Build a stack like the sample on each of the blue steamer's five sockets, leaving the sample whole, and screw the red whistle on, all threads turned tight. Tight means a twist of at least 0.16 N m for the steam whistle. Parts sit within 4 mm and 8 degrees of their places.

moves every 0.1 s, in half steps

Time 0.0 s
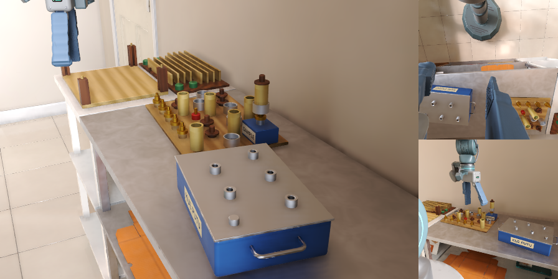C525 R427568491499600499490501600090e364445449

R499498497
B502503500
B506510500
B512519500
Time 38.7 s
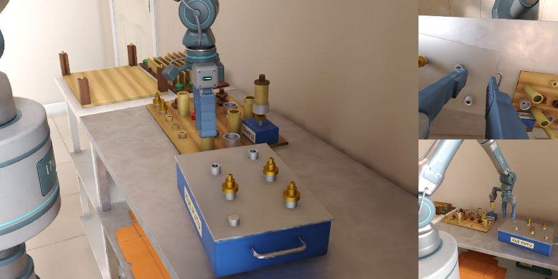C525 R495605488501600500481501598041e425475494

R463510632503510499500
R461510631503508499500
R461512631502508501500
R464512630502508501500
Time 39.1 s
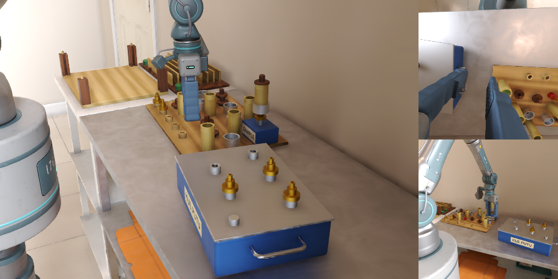C525 R487608516501600499488501599041e422473507

R464512630504508502500
R462510629504508502500
R461510631502508501500
R463512632502508501500
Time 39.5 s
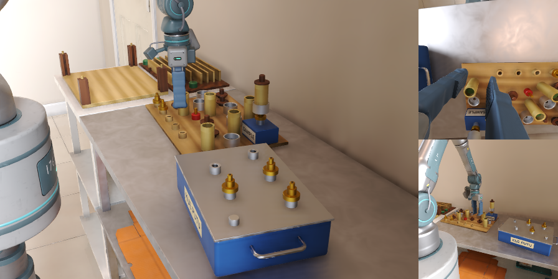C525 R480610541501600499494501600041e420474521

R464512630504510500500
R464510630504510500500
R462510629502508501500
R462512629502508501500
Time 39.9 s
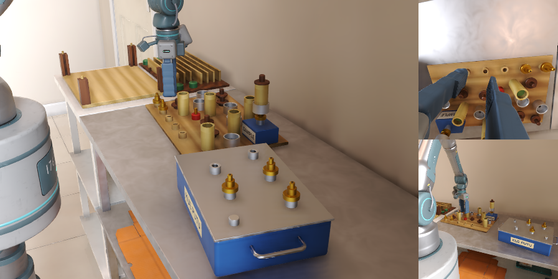C525 R471613573501600499501501600041e418478535

R463512628504508502500
R467512617504508502500
R473514599502506501500
R481520566
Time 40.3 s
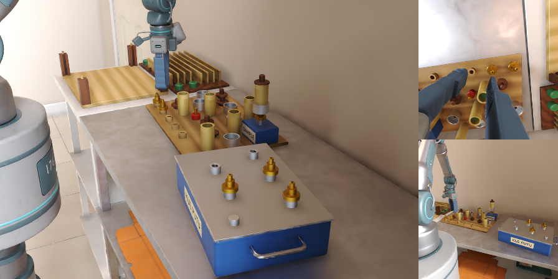C525 R464617598500600498507502600041e416485549

R489522535
R497512512
hold
hold
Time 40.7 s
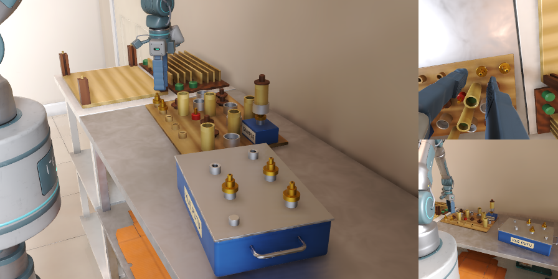C525 R462620603500600499507501600041e416488553

hold
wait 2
R499498497
R498498495
hold
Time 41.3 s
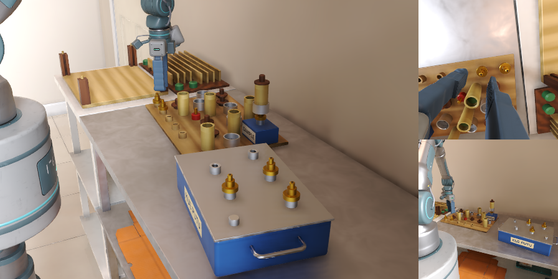C525 R462620602500600499507501600041e416488553

hold
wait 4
R499508497
R499524497
R499546497
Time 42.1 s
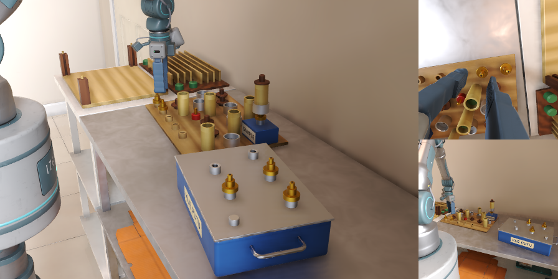C525 R462622602500600499507501600041e417489554

R498562499
R498562499
R499550497
R500530496503500499500
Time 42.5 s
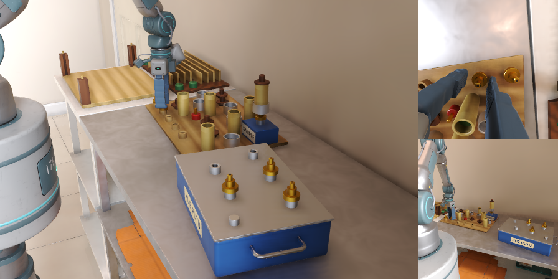C525 R462636602500600499507501600041e422497558

R498516495
R498504495
hold
hold
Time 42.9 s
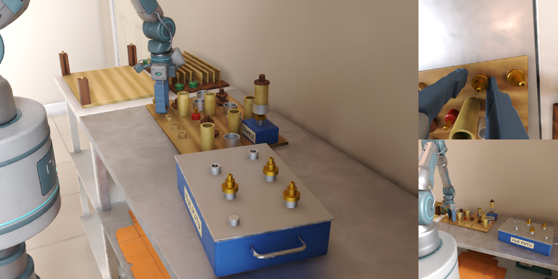C525 R463638602500600500507500600041e423498559

hold
R498498499500500500460
hold
R497496497
hold
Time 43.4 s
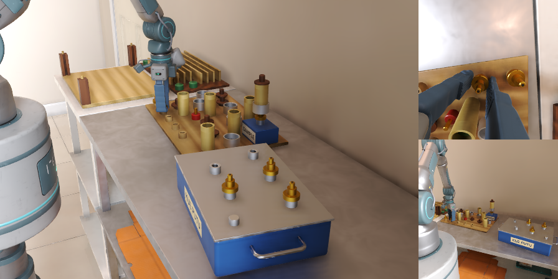C525 R462639602500600500507500600031e423498559

R499494497
R498480499
R499464497
R503450482
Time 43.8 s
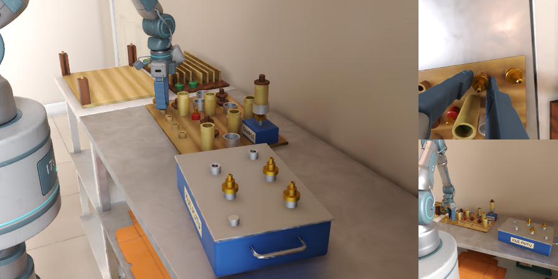C525 R462635602500600500507500600030e421496557

R508446462
R519456430
R528470399
R535478382
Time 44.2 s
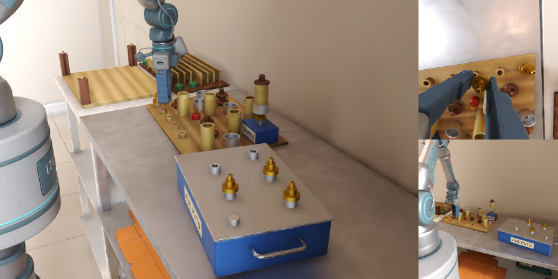C525 R466627591500600501507499600030e421487547

R536478376
R536478376
R535478378
R535480378
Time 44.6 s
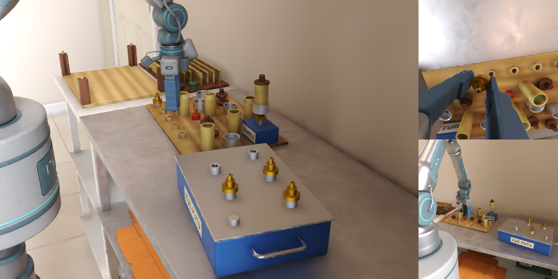C525 R475622561500600501507499600030e425481532

R535480378
R536478376
R534478375
R535478378496500498500
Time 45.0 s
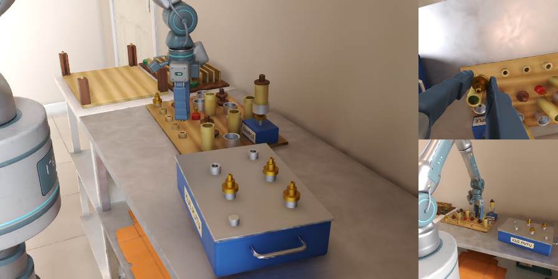C525 R483618535500600501507499600030e426478517

R537478379
R538480377
R536480376
R536478376
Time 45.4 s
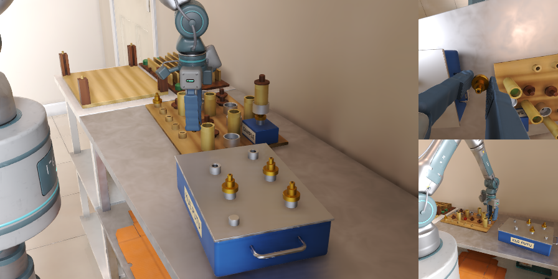C525 R491614509500600501507499600030e428477503

R535478378
R537480379
R536482381
R533484392
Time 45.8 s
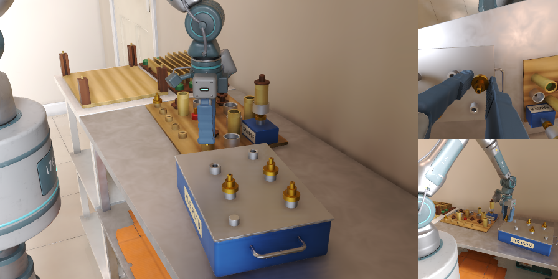C525 R499610482500600501507499600030e430479491

R527490412
R516504442
R510512467
R503508488
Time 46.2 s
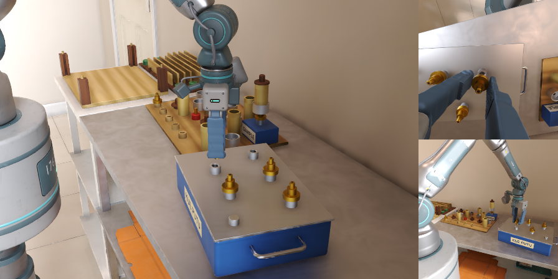C525 R503611468500600501507499600030e433483484

hold
hold
hold
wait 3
R498498506
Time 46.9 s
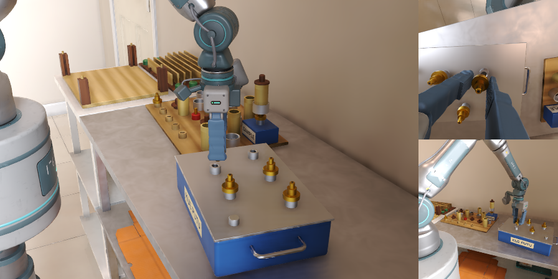C525 R503611468500600500507500600030e433483484

hold
hold
hold
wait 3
R493502501501500498500
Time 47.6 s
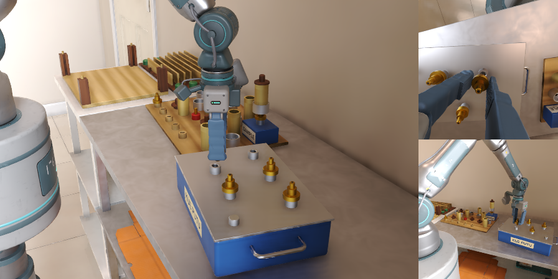C525 R503612468500600500507500600030e434483484

R489508504
R490512502501500498500
R495516502
R497516501
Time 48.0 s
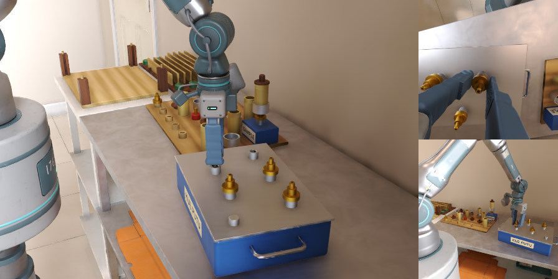C525 R502615469501600501507499600030e434483483

R497514503
R497514501
R499512502
hold
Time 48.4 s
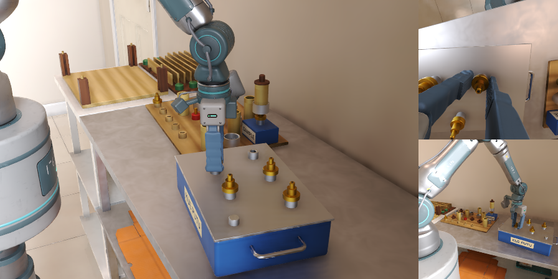C525 R502618469501600501507499600030e436485483

hold
R497498501500500500511
hold
hold
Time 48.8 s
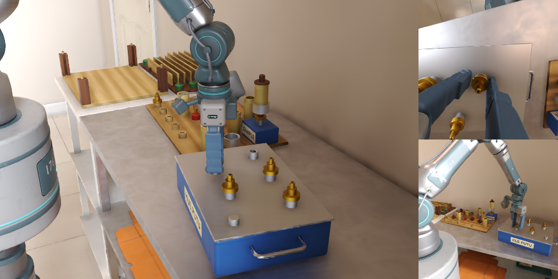C525 R502618469501600501507499600034e436485483

hold
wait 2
R498494504
R498490506
R498474506
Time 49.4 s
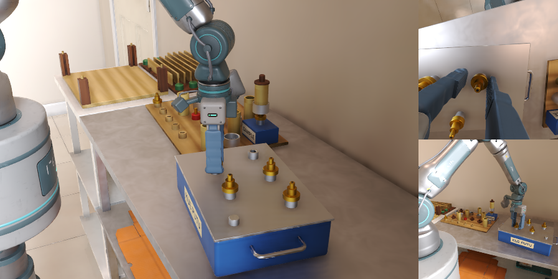C525 R502617469501600501507499600042e436485483

R498456506
R493438517
R485430535500498500500
R473448573500482500500
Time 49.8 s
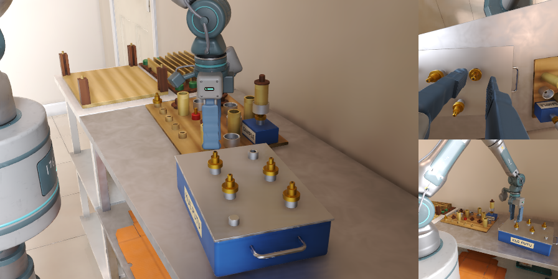C525 R500604475501600501505499600042e429479487

R461476605500462500500
R455498624500450500500
R456508629500444500500
R453512630499442502500
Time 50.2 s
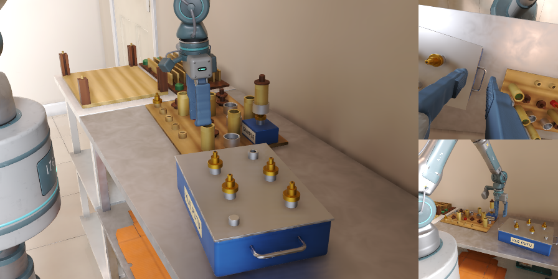C525 R491605501501600500467500595042e422473498

R453512630499442502500
R453512630502442501500
R453514630502442501500
R453512630502442501500
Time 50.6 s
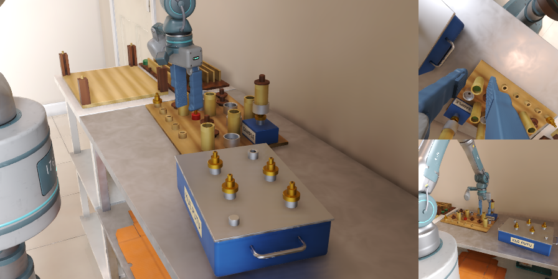C525 R481607529501600500430501572042e419472511

R453512630502442501500
R453514630502442501500
R454514628502442501500
R456512629502442501500
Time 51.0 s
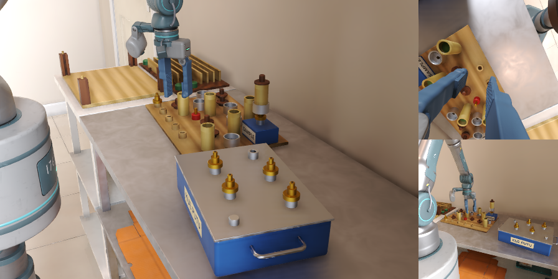C525 R471610557501600499406501535042e416473525

R454512628502442501500
R453512630502440501500
R453512630502442501500
R454512628502442501500
